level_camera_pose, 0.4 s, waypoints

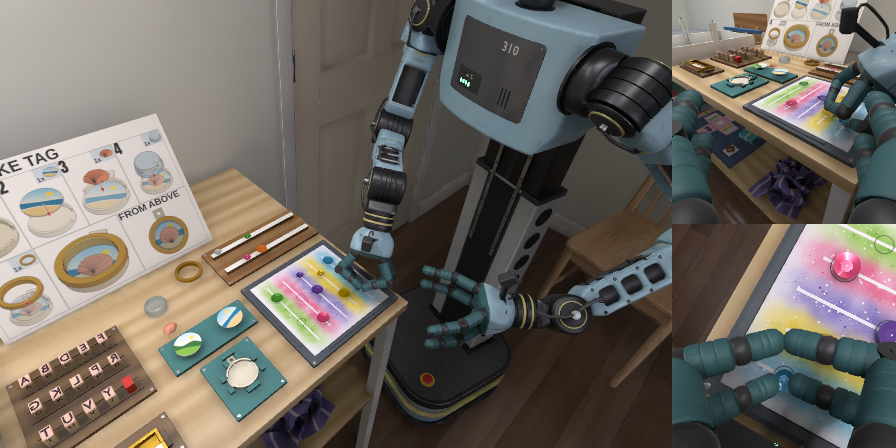R 77 652 532, -18 82 -54, -95 0 32, 0, tips 19 -7 108, 19 7 108, -19 11 109, -19 -11 109. L 189 576 445, -99 7 10, 10 2 99, 112, tips 19 66 131, 19 -66 131, -19 -66 131, -19 66 131. Base. Camera 1500, 3 66 75, 100 -4 0
R519663383482582446405500532000t500500500i500500500m500500500r500500500 L547644361401507510510502599112t500500500i500500500m500500500r500500500 B500500500

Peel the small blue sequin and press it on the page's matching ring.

R519664383482582445405500531000t500501499i500499499m500496498r500503498
